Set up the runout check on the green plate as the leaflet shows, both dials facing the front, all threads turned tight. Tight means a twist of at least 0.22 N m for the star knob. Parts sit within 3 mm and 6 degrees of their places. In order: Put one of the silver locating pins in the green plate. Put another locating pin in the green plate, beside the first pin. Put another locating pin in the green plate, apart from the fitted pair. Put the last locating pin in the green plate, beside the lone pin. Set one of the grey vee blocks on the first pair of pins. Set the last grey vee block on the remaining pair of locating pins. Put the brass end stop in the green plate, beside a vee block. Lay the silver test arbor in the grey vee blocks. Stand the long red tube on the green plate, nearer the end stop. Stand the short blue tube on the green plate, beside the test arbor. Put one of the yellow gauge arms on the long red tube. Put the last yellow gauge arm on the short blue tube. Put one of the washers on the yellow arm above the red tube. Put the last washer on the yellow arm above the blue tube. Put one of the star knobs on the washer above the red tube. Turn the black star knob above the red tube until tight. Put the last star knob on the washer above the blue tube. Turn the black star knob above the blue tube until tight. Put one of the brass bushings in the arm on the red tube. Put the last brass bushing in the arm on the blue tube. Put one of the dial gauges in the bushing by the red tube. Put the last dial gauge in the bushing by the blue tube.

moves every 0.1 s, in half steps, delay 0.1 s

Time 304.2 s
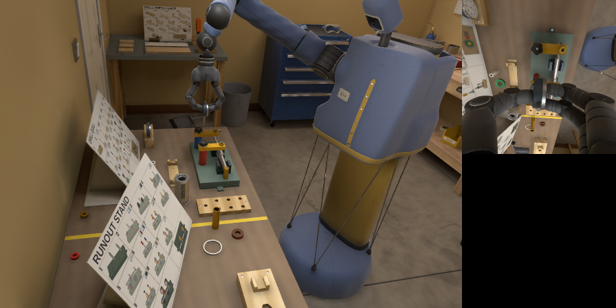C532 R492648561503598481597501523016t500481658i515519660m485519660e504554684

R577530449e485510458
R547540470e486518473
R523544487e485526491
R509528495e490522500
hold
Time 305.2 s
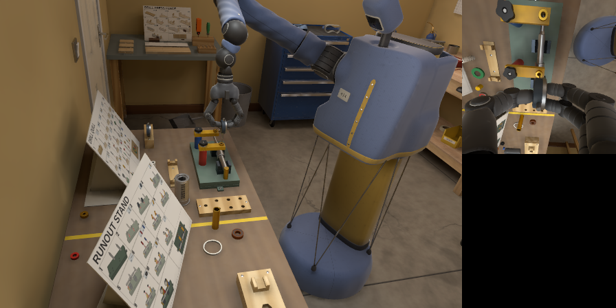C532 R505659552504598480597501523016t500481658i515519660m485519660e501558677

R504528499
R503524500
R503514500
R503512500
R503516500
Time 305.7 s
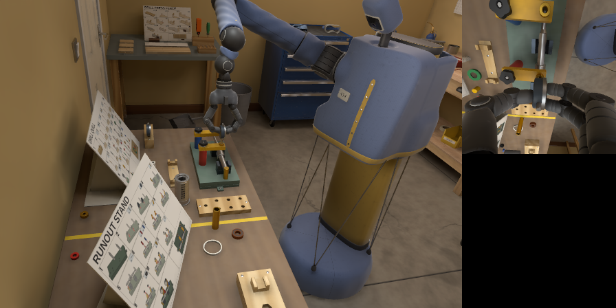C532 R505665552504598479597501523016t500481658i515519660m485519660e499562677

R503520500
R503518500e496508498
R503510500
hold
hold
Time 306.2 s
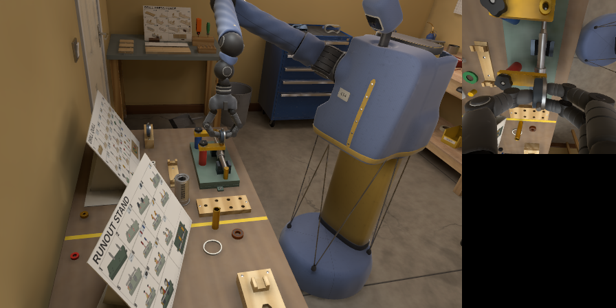C532 R505670552504598479597501523016t500481658i515519660m485519660e498563676

hold
Rt500505497i500496499m500496498
Rt500502499i500499499m500498499
Rt500499500i500501500m500501500
Rt500498500i500502500m500502500
Rt500497500i500503500m500503500
Rt500496500i500504500m500504500
R504498499i500502500
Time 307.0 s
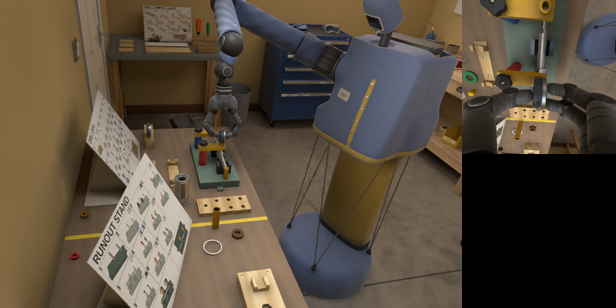C532 R505670552504598478597501523022t500478658i515522660m485522660e499563677

Rt500497500i500501500
hold
hold
R503492500
R503462500
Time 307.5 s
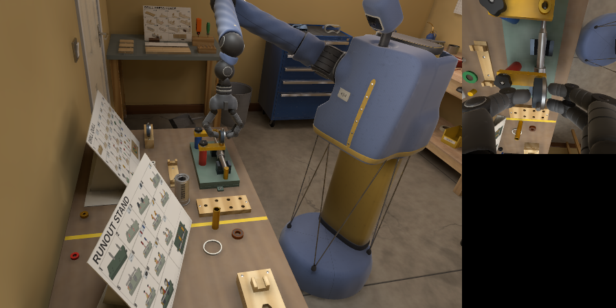C532 R505669552504598479597501523027t500474658i515524660m485524660e499563677

R498428501t500498500i500503500m500502500
R483410508e521464519
R461414519i500502500
R424448536
R392490551e503514536
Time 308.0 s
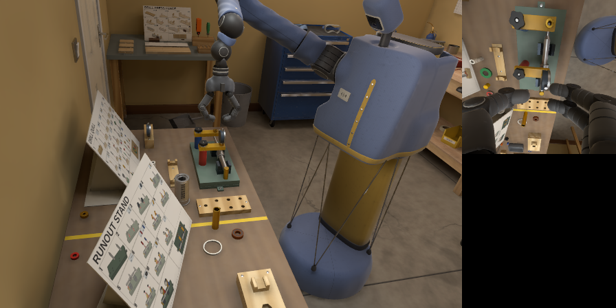C532 R496651556504597478597501523031t500473658i515526660m485526660e503556683

R378518559503500500500e499522534
R380526558e496526527
R383528556501500502500e494528518
R381528557501500502500e493526513
R383530558e491524505
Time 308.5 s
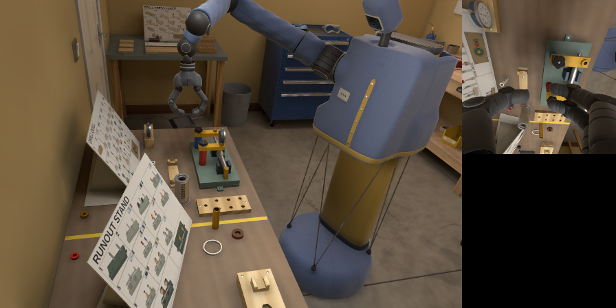C532 R462658572506598479597499523031t500473658i515526660m485526660e502562690

R383532558e489524496
R383532558e487522487
R384532557e487520480
R396534550
R416540539
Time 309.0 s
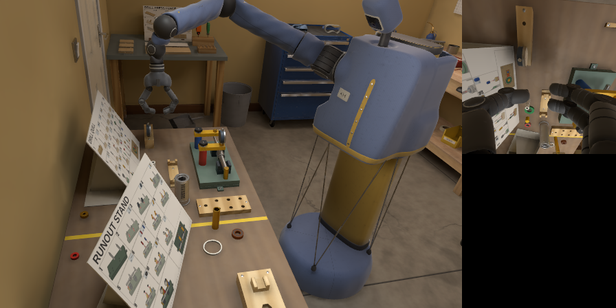C532 R431667587506598479597499523031t500473658i515526660m485526660e500567687

R444546527503500503500
R470548514
R491528505
R501508502
hold
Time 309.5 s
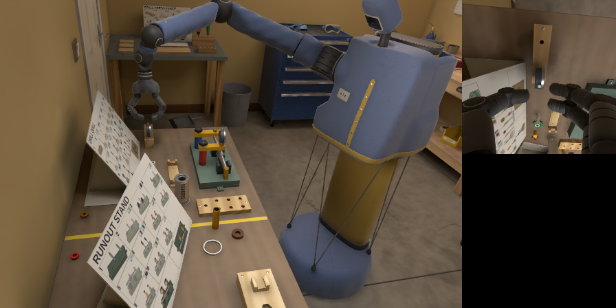C532 R422677591505598480597500524031t500473658i515526660m485526660e497572685

hold
R503504497
R504514499
R503532500
R503544500e487546503
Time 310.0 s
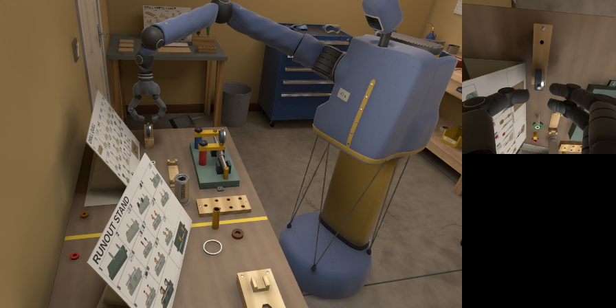C532 R423680591505598480597500523031t500473658i515526660m485526660e497574685

R503552500
R503548500
R504530499
R504512499
hold
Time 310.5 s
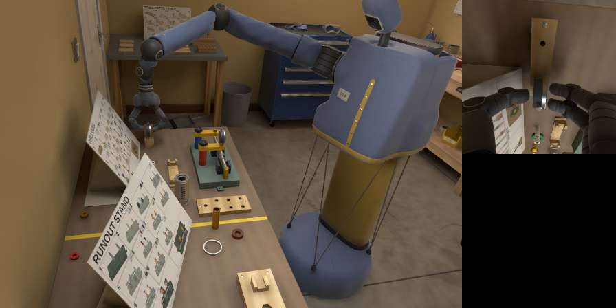C532 R423691591505598480597500523031t500473658i515526660m485526660e495581685

R503498500
Rt500505500i500496500m500496500
Rt500512500i500488500m500488500
Ri500488500m500488500
Rt500500499i500500499m500499499
Rt500500498i500500498m500500498
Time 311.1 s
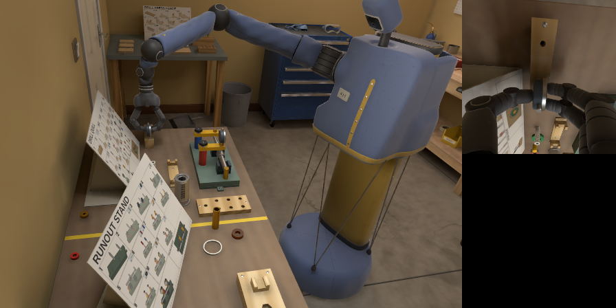C532 R423691592505598480597500523016t500480659i515519661m485519661e495581686

Rt500504496i500498496m500498496
Rt500505497i500496498m500496498
Rt500506498i500495499m500495499
Rm500495499
hold
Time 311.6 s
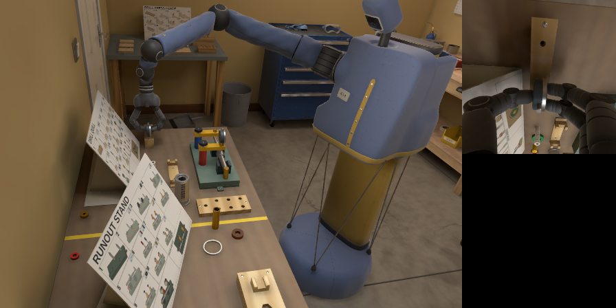C532 R423691592505598480597500523016t500481658i515519660m485519660e495581686

Rt500506498i500494498m500494498
R503494500
R503480500
R504464499
R504456499
R503454500
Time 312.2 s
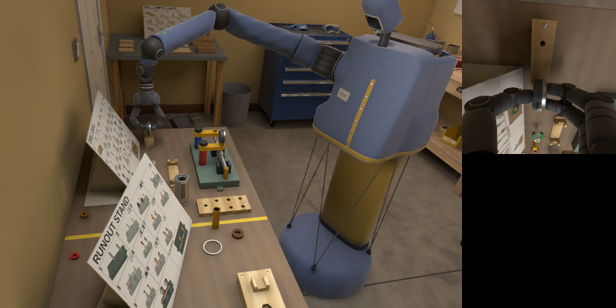C532 R423686592505598480597500523016t500480658i515519660m485519660e495579686

R502456499
R504456499
R516450497
R533440496
R562436494e516476526
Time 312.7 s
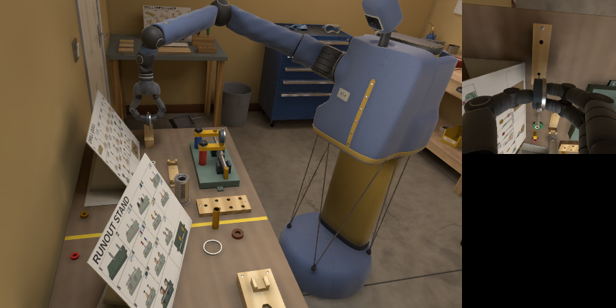C532 R425675591505598480597500523016t500480658i515519660m485519660e497574688

R585434491e521476539
R604436489e523476541
R615436487
R620438486500500497500
R621442488
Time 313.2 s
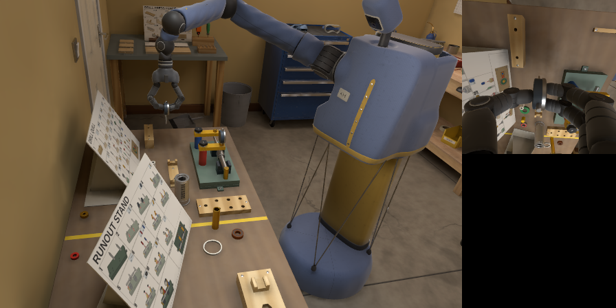C532 R450659589503598480597501523016t500480658i515519660m485519660e504568701

R622454486e518490532
R627468485e515494529
R627488485499500496500e510502525
R624504485e508502519
R608520488e510492512
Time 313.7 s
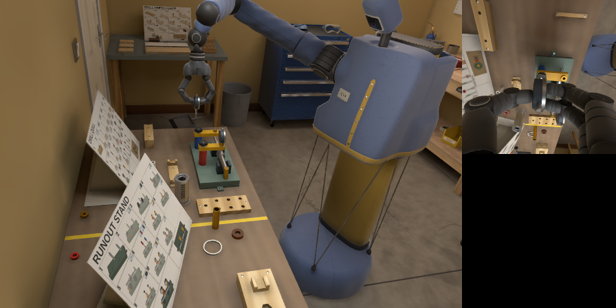C532 R482651585504598479597501522016t500480658i515519660m485519660e508566708

R585532491e506494508
R553538493e499508506
R526542497e494520505
R507528499
hold
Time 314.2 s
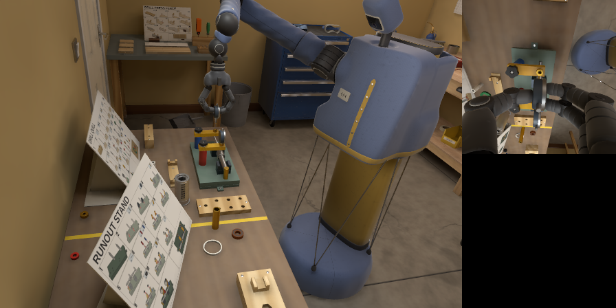C532 R498661584505598479597500523016t500480658i515519660m485519660e508566708

R504496499
hold
hold
hold
R502498499
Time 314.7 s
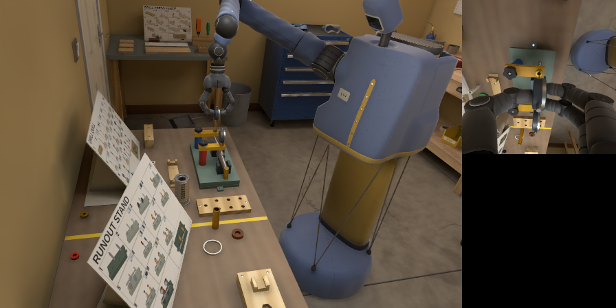C532 R498661583505598479597500523016t500480658i515519660m485519660e508566709

hold
hold
hold
R503500503501498502500
R501506504504498502500
R503520503
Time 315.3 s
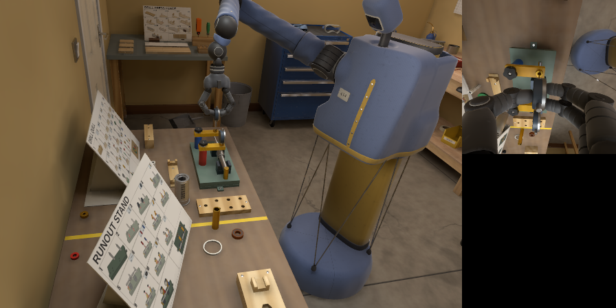C532 R498662584505598480597500523016t500480658i515519660m485519660e508566708

R503530500
R503526500
R503514500
R504512499
R504516499
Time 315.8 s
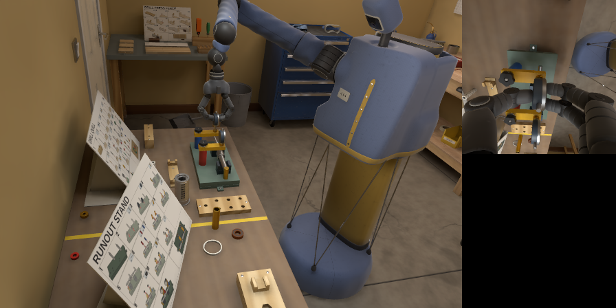C532 R497668584505598481597500524016t500480658i515519660m485519660e506569707

R503518497
R502518499t500507496i500495498e497506500
hold
R503498500
hold
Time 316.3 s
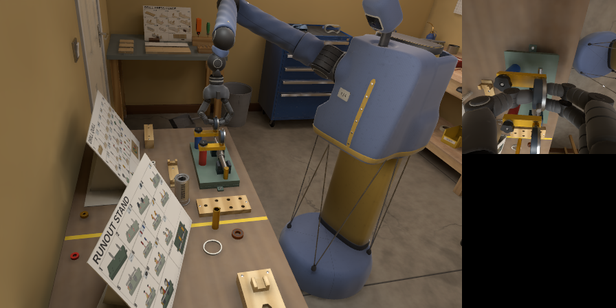C532 R497673584505598481597500524016t500481658i515519660m485519660e506570707

hold
R503498497t500505498i500496499m500496498
Rt500502499i500499499m500498499
Rt500499500i500501500m500501500
R503498500t500498500i500502500m500502500
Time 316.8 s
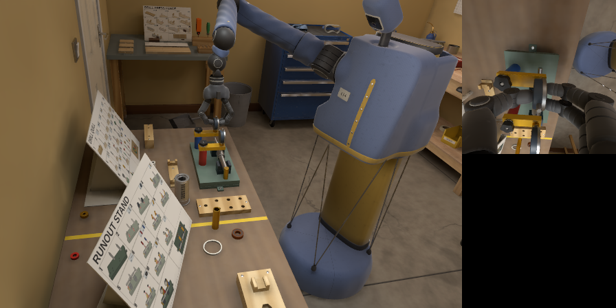C532 R497673584505598481597500524018t500479658i515520660m485520660e506570706

Rt500497500i500503500m500503500
Rt500496500i500504500m500504500
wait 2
Rt500498500m500501500
hold
R503494500
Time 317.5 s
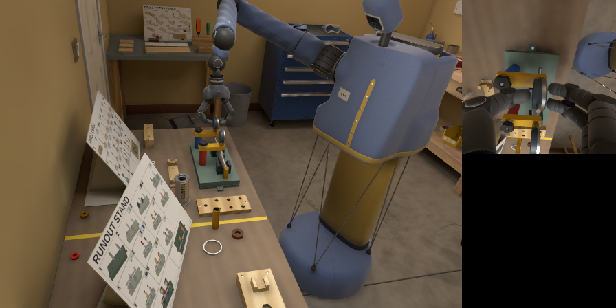C532 R498673584505598481597500524027t500475658i515524660m485524660e506570707

R503478500
R502456499
R503434497
R507422499t500496501i500504500m500504500e515472506
R518422503t500489503i500512503m500512503e518470509
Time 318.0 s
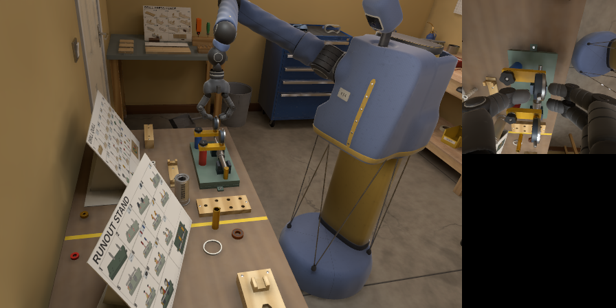C532 R498661584505598480597500523029t500473658i515525660m485525660e508565708

R529426505t500487509i500520515m500520515e517474512
R536428507t500479517i500523517m500523517e517476512
R536430507t500480514i500515510m500515510e519472511
R536430507i500510504m500511504e529456510
R535434505e532452511
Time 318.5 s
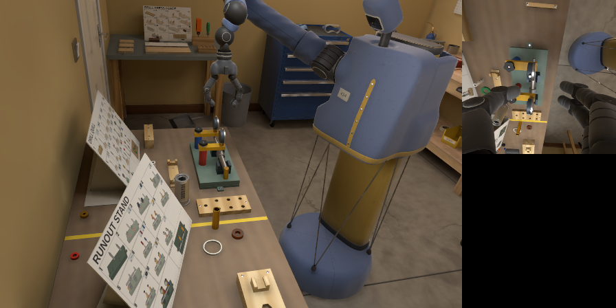C532 R506642586505598480597500523083t500446677i515552677m485552677e514556711

R522458502i500504501m500504501
R510484500t500498499
hold
R500498500t500499500
hold
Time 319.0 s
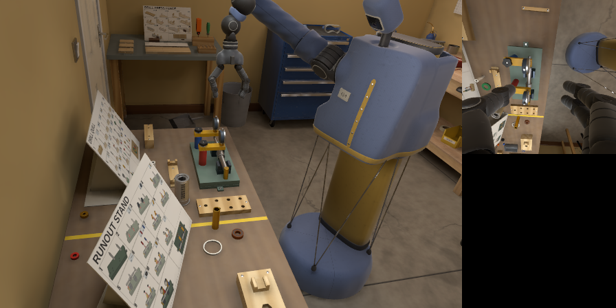C532 R508637586505598481597500524090t500443676i515555678m485555678e517552711

hold
hold
hold
hold
hold
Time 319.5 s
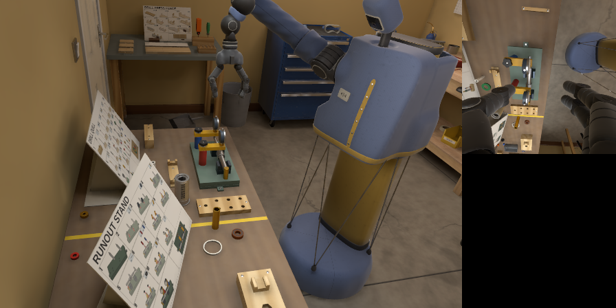C532 R508636587505598481597500524090t500443676i515555678m485555678e517552711

hold
hold
hold
hold
hold
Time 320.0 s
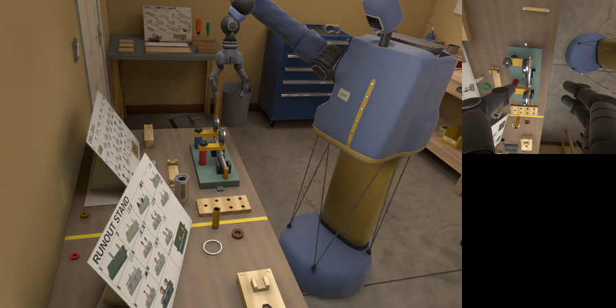C532 R508636587505598481597500524090t500443676i515555678m485555678e517552711

done
